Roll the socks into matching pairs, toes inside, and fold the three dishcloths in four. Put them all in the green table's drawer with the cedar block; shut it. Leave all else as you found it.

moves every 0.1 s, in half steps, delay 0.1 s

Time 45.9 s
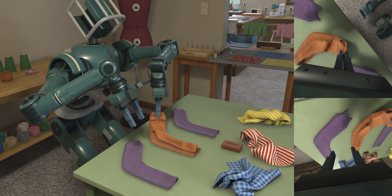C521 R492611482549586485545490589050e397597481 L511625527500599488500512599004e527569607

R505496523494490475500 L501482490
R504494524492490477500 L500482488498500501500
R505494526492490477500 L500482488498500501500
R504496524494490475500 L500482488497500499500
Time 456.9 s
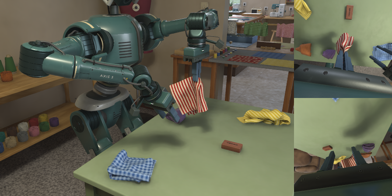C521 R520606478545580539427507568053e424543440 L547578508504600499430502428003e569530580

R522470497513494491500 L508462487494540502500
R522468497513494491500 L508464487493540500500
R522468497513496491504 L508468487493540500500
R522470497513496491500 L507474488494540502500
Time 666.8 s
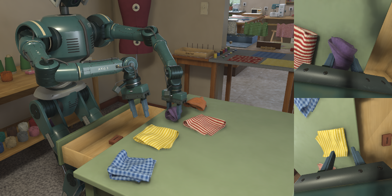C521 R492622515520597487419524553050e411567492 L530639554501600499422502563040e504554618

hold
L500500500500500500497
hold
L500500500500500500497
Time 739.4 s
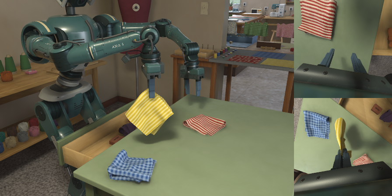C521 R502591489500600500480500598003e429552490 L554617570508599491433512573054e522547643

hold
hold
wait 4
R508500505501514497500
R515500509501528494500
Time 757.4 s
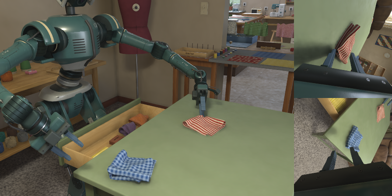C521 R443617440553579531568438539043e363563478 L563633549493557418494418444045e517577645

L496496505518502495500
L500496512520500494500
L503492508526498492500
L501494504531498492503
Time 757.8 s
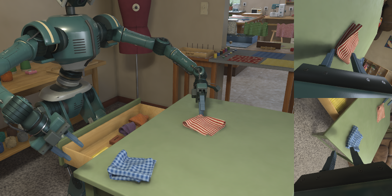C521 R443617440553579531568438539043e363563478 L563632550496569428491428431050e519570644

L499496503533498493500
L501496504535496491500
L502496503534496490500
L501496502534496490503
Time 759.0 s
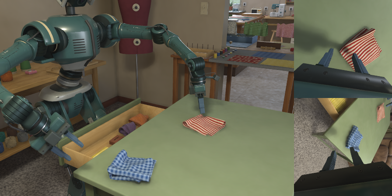C521 R443617440553579531568438539043e363563478 L563630552516598491490493401059e515552616

L499520498507498500500
L499526498506500498500
L500528500506500498500
L499524498504500499500
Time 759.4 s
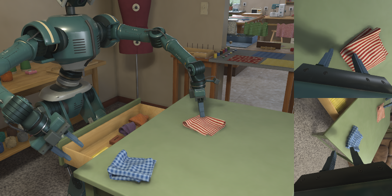C521 R443617440553579531568438539043e363563478 L563635552516599497491498400059e512556611

L499518498503500501500
L499514498
L500510500
L501506502
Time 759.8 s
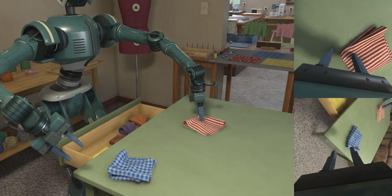C521 R443617440553579531568438539043e363563478 L563638552516599498491499400059e511559609

L501506502
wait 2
L500506500
L498508501502498499500
L494508506502496499500
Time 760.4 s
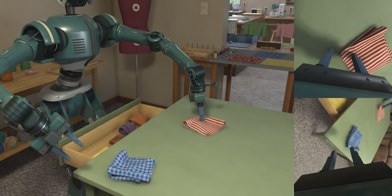C521 R443617440553579531568438539043e363563478 L563638551516599497491499400059e511559609

L490508514501492502500
L481508522502490503500
L472508530502490503500
L466506536502490503500
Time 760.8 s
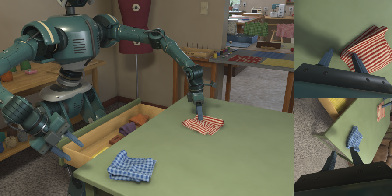C521 R443617440553579531568438539043e363563478 L559638555516599498497498400059e514555614

L466506539502490503500
L465506537502492503500
L468506535502492503500e513490539
L474506526502490503500e511502531
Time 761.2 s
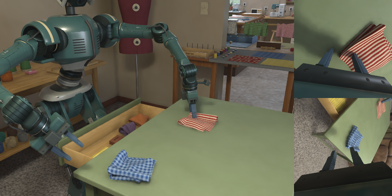C521 R443617440553579531568438539043e363563478 L553638562514599499504498400059e518550623

L481506519502490503500e507506522
L490506511e503504508
L495506508503498501500e501504502
hold
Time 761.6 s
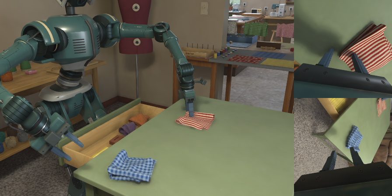C521 R443617440553579531568438539043e363563478 L551639564513599500508498400059e519550626

hold
hold
L489506512501494502500
L478506524502488503500
L470506534502486503500
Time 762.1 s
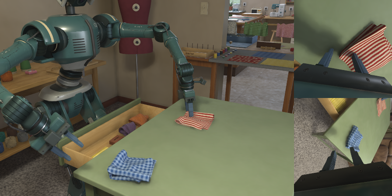C521 R443617440553579531568438539043e363562478 L549639565513599500511498401059e519549628

L463506538502486503500
L459506543502484503500
L456506546502484503500e508498545
L452506548501484502500e507500548
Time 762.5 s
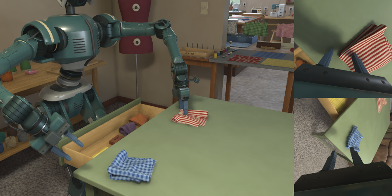C521 R443617440553579531568438539043e363563478 L542639572511599501522498403059e521547636

L453504549501486502500e505494544
L453504549502486503500e503494538
L454504547502484503500
L455504544502484503500e501504542
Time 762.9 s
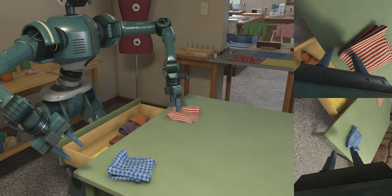C521 R443617440553579531568438539043e363562478 L533639582510599502532498405059e522545646

L460504541502486503500e501512545
L465504537502486503500
R500500500 L470504531502484503500
L478504524502484503500
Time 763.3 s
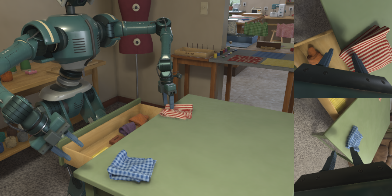C521 R443617440553579531568438540043e363562478 L525639589509600503542499409059e522547653

L485504517501486502500
L492504510501490502500
hold
hold
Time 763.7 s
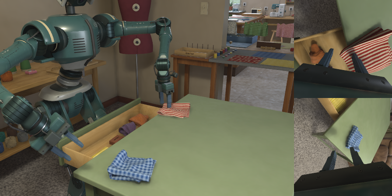C521 R443617440553579531568438539043e363562478 L523639592508600503550499413059e522547655

L498496501494500499500
L497488499487500494500
L496482498483500492500
L496482498481498493500
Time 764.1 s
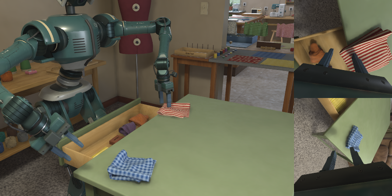C521 R443617440553579531568438539043e363562478 L523637592510599497550492414059e521546659

L498490497476498489500
L499498496469500485500
Re500502500 L499502496467502483500e484534563
L499502496466500484500
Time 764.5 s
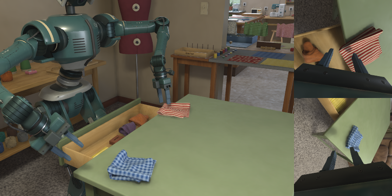C521 R443617440553579531568438539043e363562478 L522636591519596478548472417059e519549670

L501502494465500482500e476546561
L503502493465500482500
L503502493469500485500e473544554
L505502492471500485500
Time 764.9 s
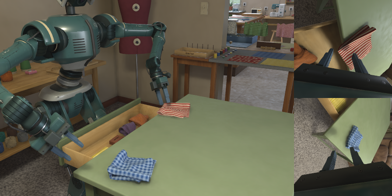C521 R443617440553579531568438539043e363563478 L522636590530584456543447427059e514558682

L506502494481498489500e481532526
L504500495487500492500e487522516
L500500493490500495500e485528514
L495502489488500496500e477546520
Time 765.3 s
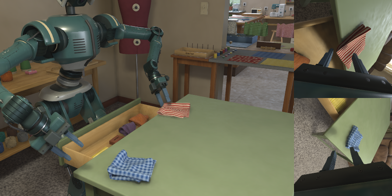C521 R443617440553579531568438539043e363563478 L523636588536575445539434435059e510564687

L497502492490500495500e464562528
L502500496491500494500e454568532
L499498491491502494500e450574526
L500500493490500495500e440580522
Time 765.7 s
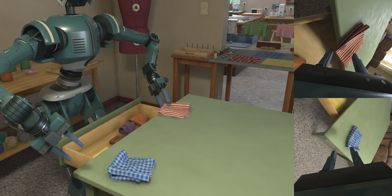C521 R443617440553579531568438539043e363563478 L523636587539570440537429440059e502578692

L506502501491498494500e433576522
L507500503491498494500e436566515
L503498498491498497500e439560509
L504500499490498495500e434560505
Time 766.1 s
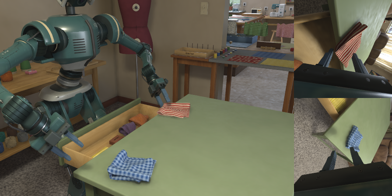C521 R443617440553579531568438539043e363563478 L523636586541564436534424445059e488592696

L506500498485496491500e407574501
L506498498478496488500e397574496
L506498501485496491500e426548496
L504500502
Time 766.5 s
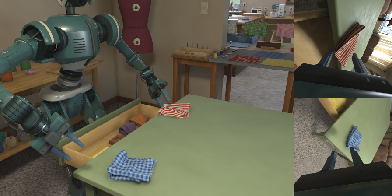C521 R443617440553579531568438539043e363563478 L524636586546554429530416455059e471605695

L502500499499500498500
hold
hold
L503498505500500500491
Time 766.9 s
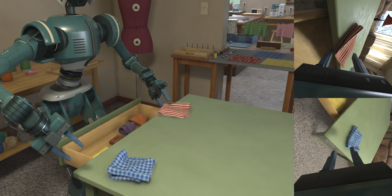C521 R443617440553579531568438539043e363563478 L525636586547553429529415456059e471606695

L505496508500500500460e496498505
L504496507500500500460e494500502
L501498502500500500460e496502501
L501500502500500500465
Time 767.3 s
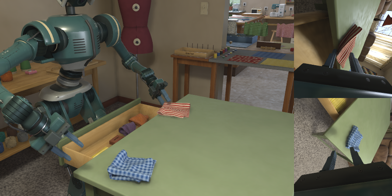C521 R443617440553579531568438540043e363563478 L525636587547553429529415456031e470605696

hold
L500500500
hold
hold
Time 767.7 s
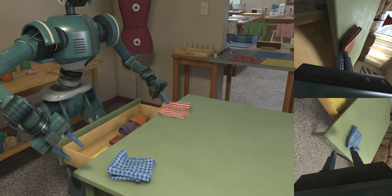C521 R443617440553579531568438539043e363563478 L525636587547553429529415456004e470605696

hold
hold
L502490496505500504500
L504480495512500507500
L505472492515500509500
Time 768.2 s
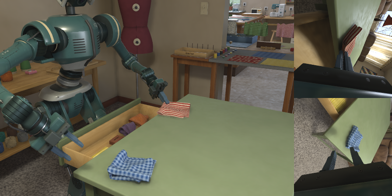C521 R443617440553579531568438539043e363563478 L526634587546555430531416454004e473605695

L505470492514500510500
L506466491514500510500
L508462490514500510500
L507460488515502509500e550488470
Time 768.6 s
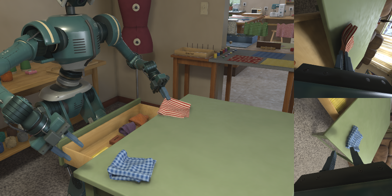C521 R443617440553579531568438539043e363563478 L527628585542565437537424446004e481604690

L508460487515502509500e549488466
L510462486518500512500e553490453
L512464485521500515500
L514460481524500515500
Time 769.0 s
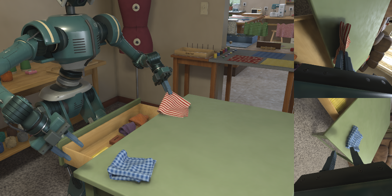C521 R443617440553579531568438539043e363563478 L529619583536575445542434438004e492601681

L516458480525500517500
L519458481525500517500
L520458480524500515500
L521460481524500515500
